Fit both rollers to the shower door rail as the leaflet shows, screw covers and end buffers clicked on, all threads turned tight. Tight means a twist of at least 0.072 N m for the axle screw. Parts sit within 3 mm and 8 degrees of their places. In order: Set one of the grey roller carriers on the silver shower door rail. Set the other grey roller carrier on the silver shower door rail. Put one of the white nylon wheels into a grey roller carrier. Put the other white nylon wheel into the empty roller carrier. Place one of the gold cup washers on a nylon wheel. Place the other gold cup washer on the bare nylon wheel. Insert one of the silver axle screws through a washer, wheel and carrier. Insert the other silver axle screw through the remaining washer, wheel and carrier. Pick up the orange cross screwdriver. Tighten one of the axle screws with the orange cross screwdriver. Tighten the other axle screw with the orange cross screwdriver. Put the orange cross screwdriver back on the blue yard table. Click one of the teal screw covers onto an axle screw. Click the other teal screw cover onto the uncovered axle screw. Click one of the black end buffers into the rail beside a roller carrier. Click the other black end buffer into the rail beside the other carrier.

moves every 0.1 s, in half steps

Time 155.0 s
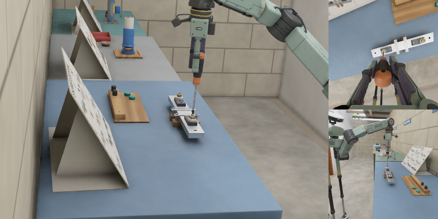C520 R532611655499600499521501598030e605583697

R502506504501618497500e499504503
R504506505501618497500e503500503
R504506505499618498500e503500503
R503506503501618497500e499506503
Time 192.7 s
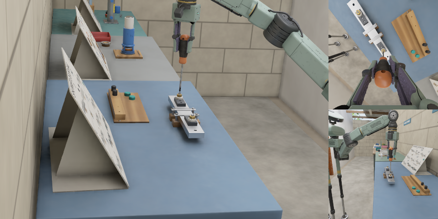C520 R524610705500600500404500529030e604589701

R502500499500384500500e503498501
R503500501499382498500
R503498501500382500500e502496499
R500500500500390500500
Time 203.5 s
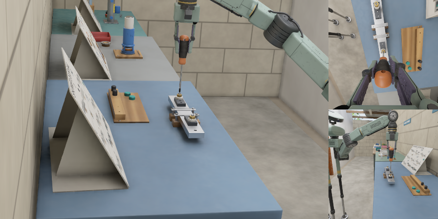C520 R524610705500600500401500486030e605590702

R501498502499384498500e501498497
R501500502500392500500
R501506502500430500500
R500514500500472500500
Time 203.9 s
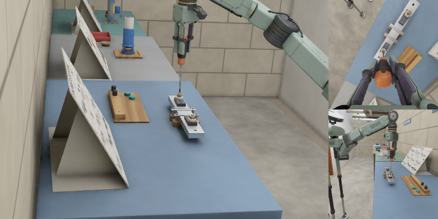C520 R524611706500600500428500431030e605590702

hold
hold
R501504502
hold
R500504500500508500500
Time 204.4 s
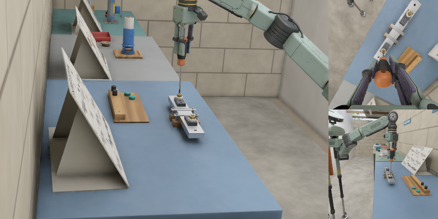C520 R524612705500600500429500430030e605591703

R500504500500548500500
R498504501500592500500
R498504501499616498500
R498504501499618498500
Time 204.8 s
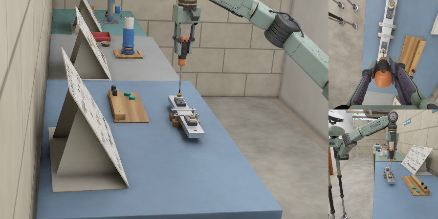C520 R524612705500600500403500476030e605590702

R498504501500620500500
R500504500500618500500e507486495
R498504501500618500500
R498504501499618498500
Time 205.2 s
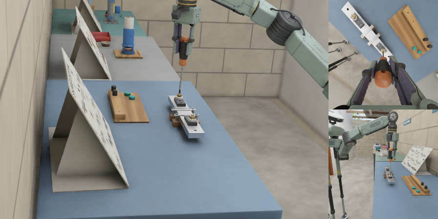C520 R524612705499600500419499559030e607587701

R498504501499618498500
R498504501501620497500
R499504503500620500500
R501504502500620500500
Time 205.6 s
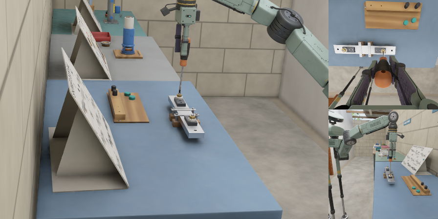C520 R523612705500600500479500598030e607585700

R501504502500620500500
R501504502499620498500
R499504503499620498500
R501504502499620498500
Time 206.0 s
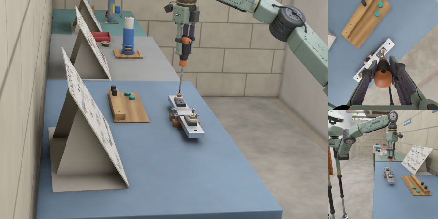C520 R523612706499600500569500573030e608583699

R501504502499620498500e500502500
R503504501500618500500
R503504501500620500500e502504506
R503504501500618500500
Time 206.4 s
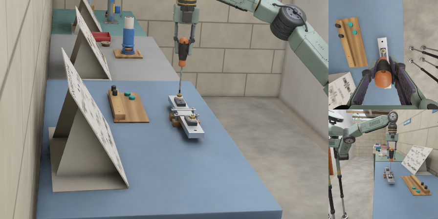C520 R524612706499600501600501496030e608582699

R500504500499620498500e500504500
R500504500499612498500
R500498500500570500500e496504502
R500492500500522500500
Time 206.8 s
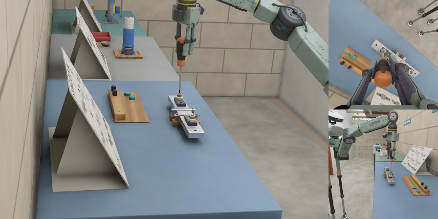C520 R524612706500600500572500430030e608582699

R500490500500458500500
R500492500500410500500
R498498501500388500500
R498500501500382500500
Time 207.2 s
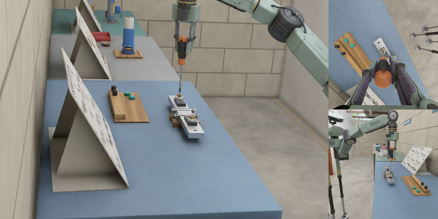C520 R524610706500600500597500475030e607584699

R497500499500382500500
R499500498500382500500
R499500498500384500500
R499500498500382500500
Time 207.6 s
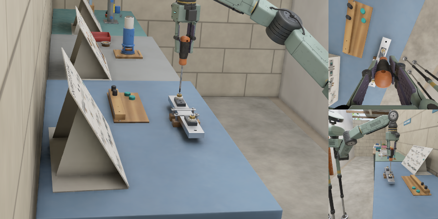C520 R523610706500600500583500556030e606586700

R499500498500382500500
R499500498500382500500
R501500497500382500500
R501500497500382500500
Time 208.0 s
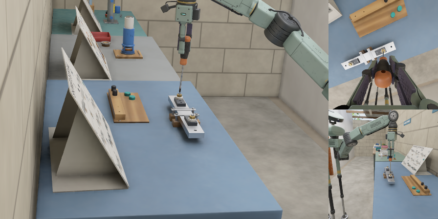C520 R523610706500600500522500598030e605588701

R501500497500382500500
R499498498502382499500
R502500499502384499500
R502500499499384498500e502500499
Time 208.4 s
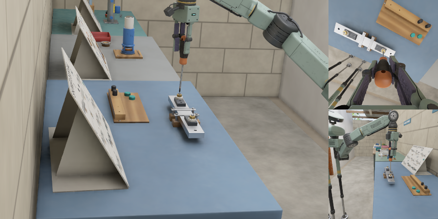C520 R523610705500600500433499574030e604590701

R503500501499382498500
R502498499500382500500
R502500499500380500500e503500503
R501500502500382500500
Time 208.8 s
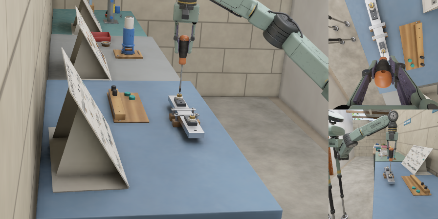C520 R524610705500600500400500508030e605590702

R501498502500384500500e502498499
R501502502500392500500
R503506501500428500500
R500512500
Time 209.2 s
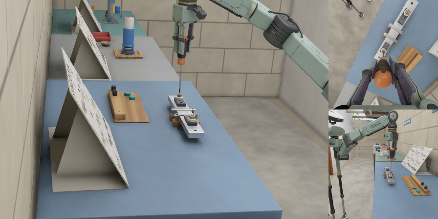C520 R524611706500600500427500432030e605591702

R500510500
hold
hold
hold
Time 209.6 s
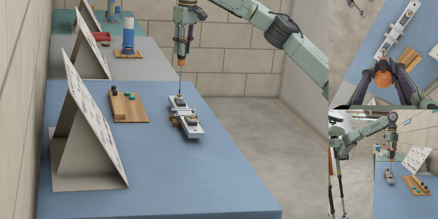C520 R524612706500600500428500430030e605591703

R500504500499548498500
R498504501500596500500
R497504499500616500500
R498504501500618500500e507486495
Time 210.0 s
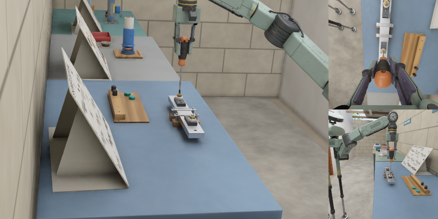C520 R524612705500600500401500487030e606590702

R498504501500620500500
R498504501500620500500
R498504501499616498500
R498504501499618498500
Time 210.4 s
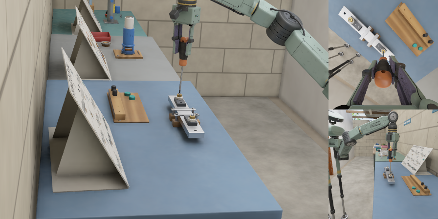C520 R524612705499600500425500566030e606587701

R498504501499620498500
R500504500502618499500
R500504500500618500500
R499504503499618498500
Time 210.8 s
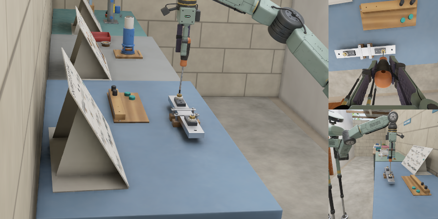C520 R523612706499600500501500600030e607585700

R499504503499620498500
R501504502499620498500
R501504502500620500500
R501504502499618498500
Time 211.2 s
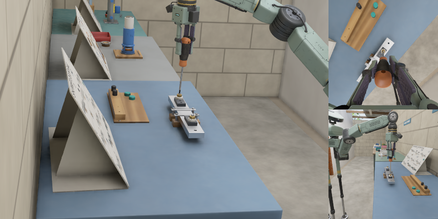C520 R523612706499600500569500572030e608583699

R500504500499620498500e499500498
R501504502500620500500
R503504501500620500500e502504504
R503504501500618500500
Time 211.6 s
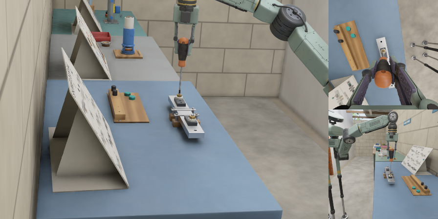C520 R524612706500600500599501483030e608582699

R502504499500618500500e502504506
R501504502500608500500
R501498502499570498500
R500492500499520498500e492504497
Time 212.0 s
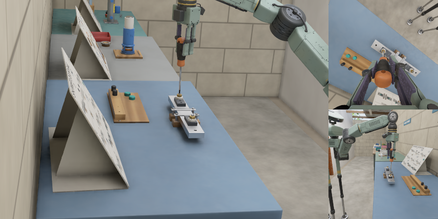C520 R524612706500600500571500429030e608582699

R499490498500458500500
R500492500500410500500
R498498501500388500500
R497500499500384500500
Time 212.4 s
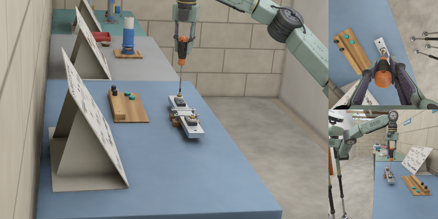C520 R524611706500600500599500486030e607584699

R497500499500384500500
R499500498500384500500
R499500498500382500500
R499500498500382500500
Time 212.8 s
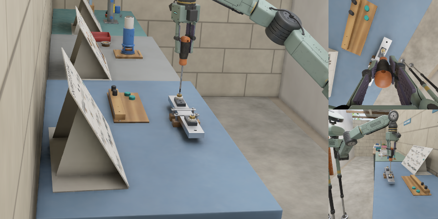C520 R523611706500600500576500565030e606587700

R499500498500382500500
R499500498500382500500
R499500498500384500500
R501500497500384500500
